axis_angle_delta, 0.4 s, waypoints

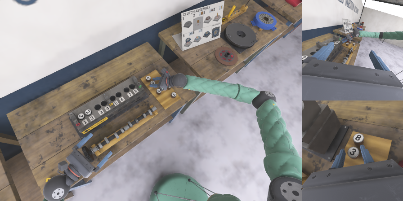R 865 -279 46, 65 41 -64, 53 -85 0, 47. L 653 197 275, 24 -97 -7, -97 -25 3, 110. Base. Camera 481 118 983, 28 -30 -91, -59 -80 8

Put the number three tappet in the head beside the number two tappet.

right position: 0.0 0.0 0.0; gripper: 2.5
left position: 0.0 0.0 0.0
base: 0.0 0.0 0.0
